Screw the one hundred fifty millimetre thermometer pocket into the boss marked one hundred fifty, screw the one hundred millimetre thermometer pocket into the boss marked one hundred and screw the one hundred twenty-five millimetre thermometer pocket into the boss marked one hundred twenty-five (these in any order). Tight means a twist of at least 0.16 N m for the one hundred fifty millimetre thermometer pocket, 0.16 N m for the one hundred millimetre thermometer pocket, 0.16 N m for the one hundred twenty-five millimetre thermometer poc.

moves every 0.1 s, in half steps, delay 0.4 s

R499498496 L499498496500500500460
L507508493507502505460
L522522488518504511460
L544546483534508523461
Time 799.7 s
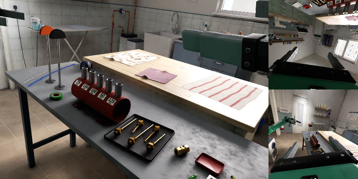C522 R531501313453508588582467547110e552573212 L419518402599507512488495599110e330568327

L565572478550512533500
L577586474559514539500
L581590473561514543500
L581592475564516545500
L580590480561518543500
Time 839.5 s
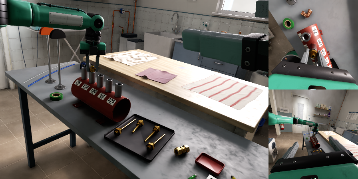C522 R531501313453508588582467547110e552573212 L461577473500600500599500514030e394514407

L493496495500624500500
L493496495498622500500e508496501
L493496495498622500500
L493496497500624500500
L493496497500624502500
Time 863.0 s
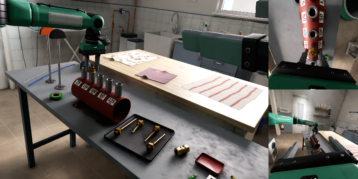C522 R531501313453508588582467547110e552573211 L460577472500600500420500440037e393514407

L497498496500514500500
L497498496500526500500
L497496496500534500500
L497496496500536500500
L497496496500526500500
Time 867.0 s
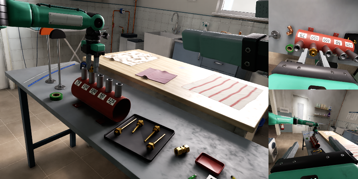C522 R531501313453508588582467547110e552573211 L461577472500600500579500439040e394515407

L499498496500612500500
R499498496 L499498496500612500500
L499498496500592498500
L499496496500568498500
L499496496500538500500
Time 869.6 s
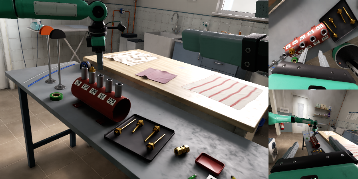C522 R531501313452508588582467547110e552573212 L476563445510599512516511402039e382511405

L565542425508470485500e549528504
L566550429507472483500e559528503
L567560435507474483500
L567568439507474483500
L568576443505474483500
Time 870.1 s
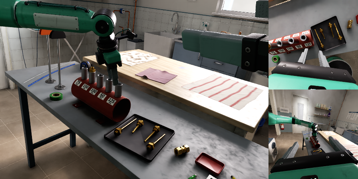C522 R531501313452508588582467547110e552573212 L492569422519595524544513411039e388516406

L568582445505474481500
L567582449505474481500
L563578450505476483500
L556570457506480485500
L545556465506484487500e555544473
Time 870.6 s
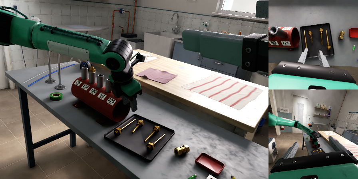C522 R531501313453508588582467547110e552573211 L510586405526590535567509426039e404527405

L529534477505488491500
L514516488
L503504495500498498500
hold
hold
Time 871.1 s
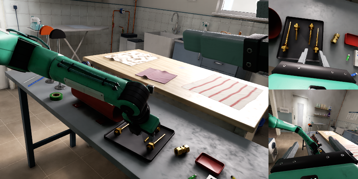C522 R531501313453508588582467547110e552573211 L525605394530585544581501441039e421543398

hold
hold
hold
L498500500
hold
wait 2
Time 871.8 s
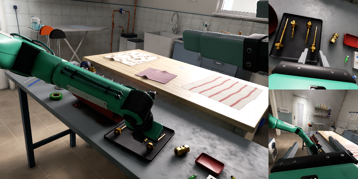C522 R531501313453508588582467547110e552573211 L527608392531584545583500444039e424545397

L501506504
L503516508
L508528513
L511536517
L511534517
L508526513
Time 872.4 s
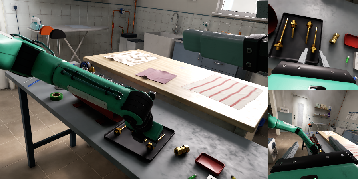C522 R531501313453508588582467547110e552573211 L528609393531584545583500444039e423545396

L503516508
L501508504
L500502502
hold
hold
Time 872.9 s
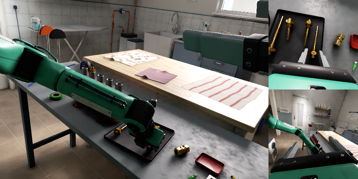C522 R531501313453508588582467547110e552573211 L530617397531584545583500444039e426548394

L499498496502500500461
hold
hold
hold
hold
hold
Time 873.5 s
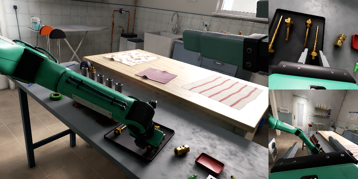C522 R531501313453508588582467547110e552573211 L531618397531584545583500444038e426549394

L497476496
L493450497500502502500e498474514
L486414502503508508500e493456523
L479390507506514513500e488442528
L469382519509522521500e485430531
L461382534513530530500e481424531
L455386548516538538500e476420530
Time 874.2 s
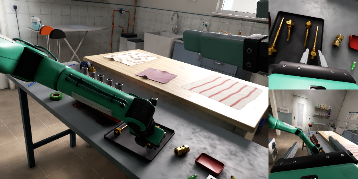C522 R531501313453508588582467547110e552573211 L530614397531583546582501443030e425547395

L450386554519542542500
L446388559519546544500
L446392559519546546500
L447398561519546546500
L446406559517546546500e471438509
